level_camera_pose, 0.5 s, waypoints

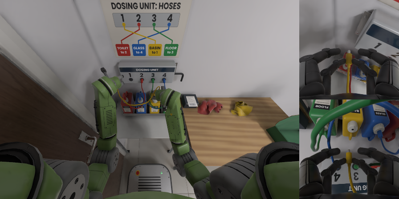R 67 512 453, -10 68 73, -99 0 -14, 37, tips 18 -27 131, 18 27 131, -18 14 144, -18 -15 145. L -218 434 475, -16 60 78, 92 -20 34, 37, tips 18 26 131, 18 -26 131, -18 -15 145, -18 14 145. Base. Head 0 52. Camera 844, 0 79 62, 100 0 0
R517628363490568573401500486037t500500500i500500500m500500500r500500500 L446609369484560578592480534037t500500500i500500500m500500500r500500500 B500500500 E500500

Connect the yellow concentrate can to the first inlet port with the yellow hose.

R513641369490576565401500486037i500499500m500483493r500517493 L462614375501561580600494504037t500499500i500501500m500518493r500483493
